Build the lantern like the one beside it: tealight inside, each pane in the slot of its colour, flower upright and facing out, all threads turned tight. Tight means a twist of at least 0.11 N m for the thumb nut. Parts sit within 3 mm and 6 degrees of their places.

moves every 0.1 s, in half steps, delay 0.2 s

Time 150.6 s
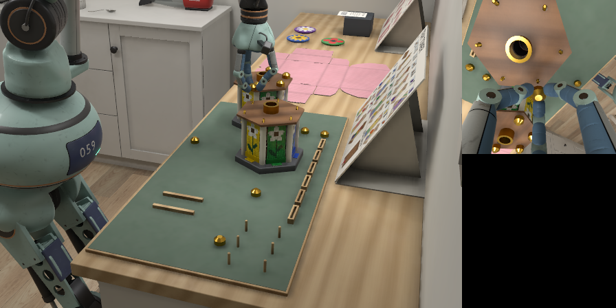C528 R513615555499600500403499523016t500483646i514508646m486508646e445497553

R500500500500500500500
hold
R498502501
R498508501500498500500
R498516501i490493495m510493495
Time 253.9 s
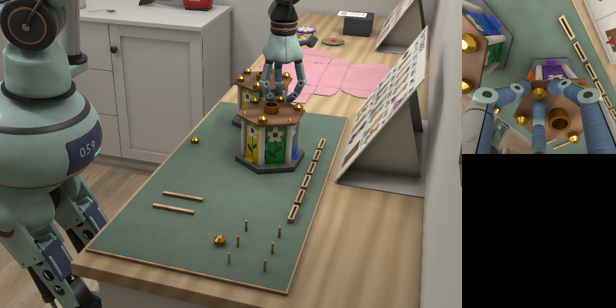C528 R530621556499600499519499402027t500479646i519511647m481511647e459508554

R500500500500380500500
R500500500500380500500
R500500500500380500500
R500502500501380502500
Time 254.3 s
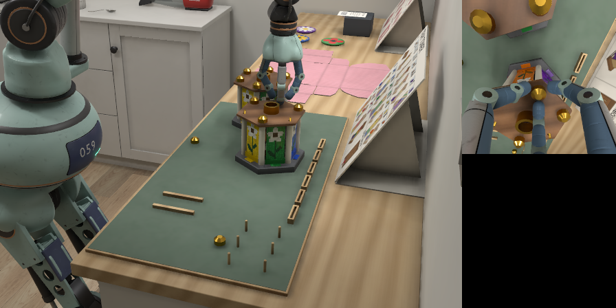C528 R530621556500600499588500453027t500479646i519511647m481511647e459508554

R500500500500378500500
R500500500500382500500
R500500500500382500500
R500502500500380500500
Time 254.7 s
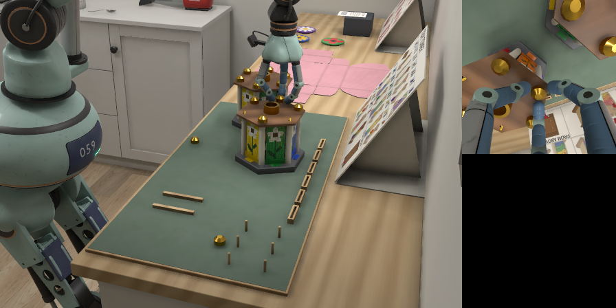C528 R530621556500600500592500540027t500479646i519511647m481511647e459508554

R500500500500380500500
R500500500500380500500
R500500500500380500500
R500500500499382498500
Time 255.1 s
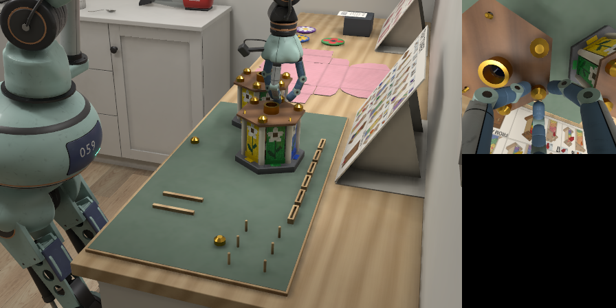C528 R530621556500600500527500596027t500479646i519511647m481511647e459508554

R500500500499380498500
R500500500500378500500t500504501i495498500m505497500
R500500500500380500500
R500500500500390500500t500505500i495497500m506497499
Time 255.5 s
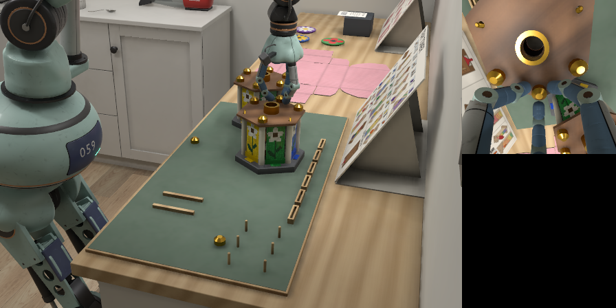C528 R530621556500600500441500581027t500479646i519511647m481511647e459508554

R500500500500432500500t500506500i497498500m506497500
R500500500500476500500t500502499i498498499m503499499
Rt500505497i493495496m507497496
Rt500509495i488492493m512494493
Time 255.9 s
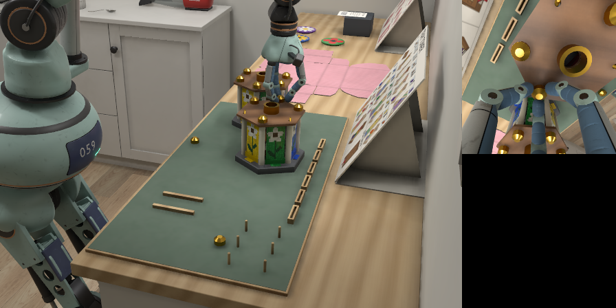C528 R530621557499600500402499520019t500483647i515510648m485508648e459508554

R500500500500508500500t500511495i486491492m514493492
R502500499500550500500i487492493
R502500499500594500500
R501500497500616500500t500509496
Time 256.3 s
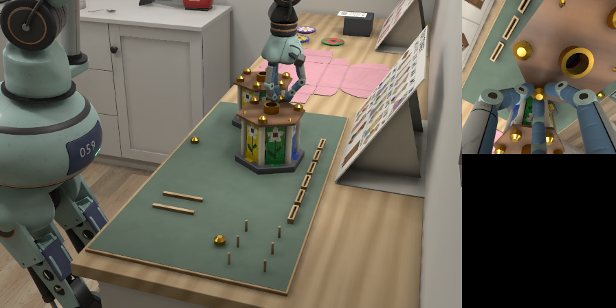C528 R530622557499600500403499525016t500484646i515509647m486508646e459508554

R501500497500620500500m512492493
R499500498500620500500
R499500498500622500500
R501500497500620500500
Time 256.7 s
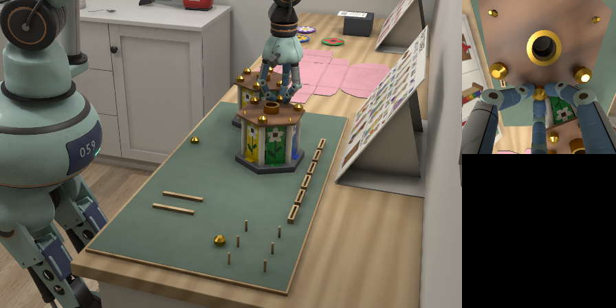C528 R530622556500600500444500583016t500485646i515509647m487508646e459508554

R499500498500620500500
R499500498500620500500
R500500500501622502500
R500500500501620502500
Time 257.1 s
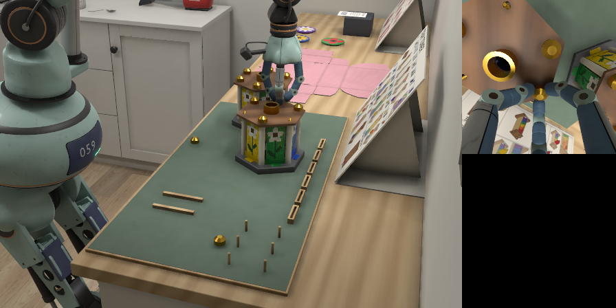C528 R530622556500600500530500595016t500485646i515509647m487508646e459508554

R499500498500620500500
R499500498500620500500
R500500500500622500500
R500500500500622500500
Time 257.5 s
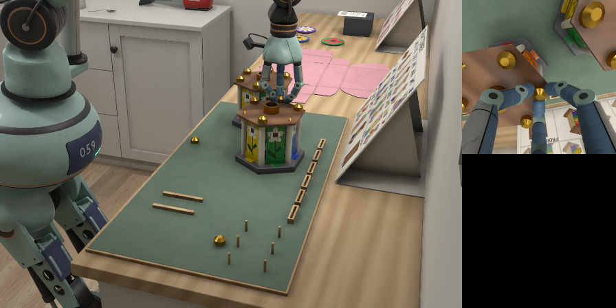C528 R530622556500600500593500536016t500484646i515509647m487507646e459508554

R500500500500620500500i486494492m511493494
R500500500500618500500
R500500500500618500500
R500498500500620500500
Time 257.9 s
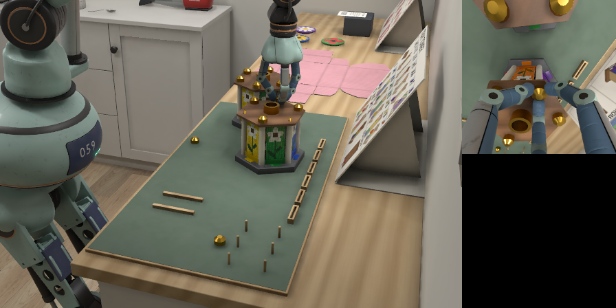C528 R529622556500600500586500449016t500484647i515508647m487507646e459508554

R500498500500622500500
R500500500500622500500
R500498500499620498500
R500498500499618498500
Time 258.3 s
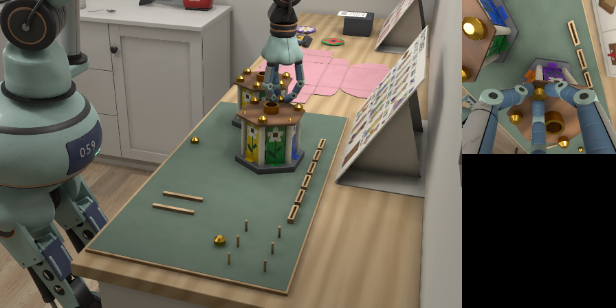C528 R529622556499600500514500401016t500484647i514509646m486507646e459508554

R500498500500618500500t500507497i490495496m509496496
R502498499500620500500t500502499i497498499m503498499
R502496499500612500500t500499500i501500500m499500500
R500496500500570500500t500497500i503501500m498501500
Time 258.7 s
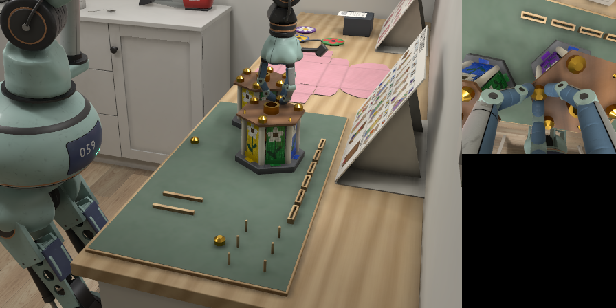C528 R529622556500600500432500427016t500484647i514509646m486507646e459508554

R500498500500526500500t500496500i504502499m497502499
Ri503502499
Ri501501500
R500500500500492500500t500499500m498501500
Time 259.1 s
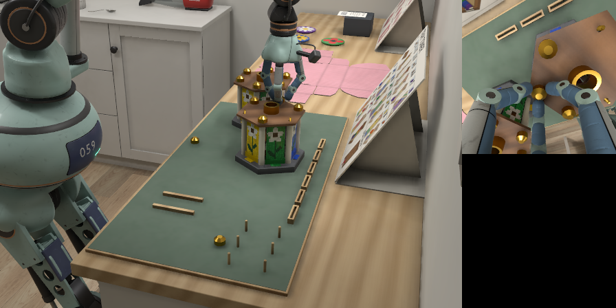C528 R530621556500600500404500472022t500481647i517510646m483509647e459508554

R500500500500450500500i500500501
R500500500500404500500m499501500
R500500500500384500500
R500500500500382500500
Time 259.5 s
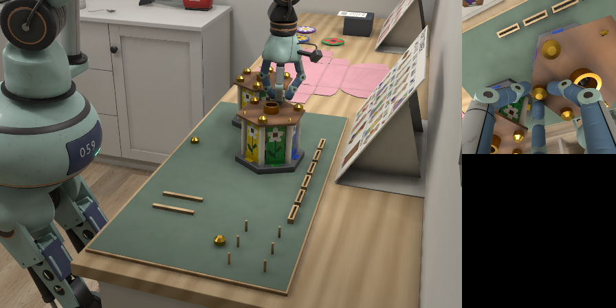C528 R530621556500600500409500458027t500479647i518511647m481510646e459508554

R500500500500380500500
R500500500500382500500
R500500500500382500500
R500500500500380500500
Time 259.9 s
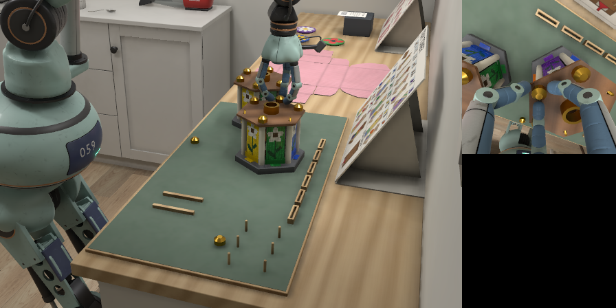C528 R530621556500600500475500403027t500479647i519511647m481510646e459508554

R500500500500380500500
R500500500500378500500
R500500500500380500500i501500500
R500500500500382500500
